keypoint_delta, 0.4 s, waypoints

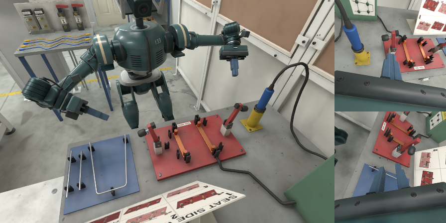R -227 445 422, 77 63 7, 53 -59 -61, 24. L 295 396 638, 1 57 -82, -100 0 -2, 0. Base. Camera 635, 0 70 71, 100 0 0

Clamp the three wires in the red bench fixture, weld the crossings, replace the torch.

R502573467491513451499499484 L484504490524499498532499505
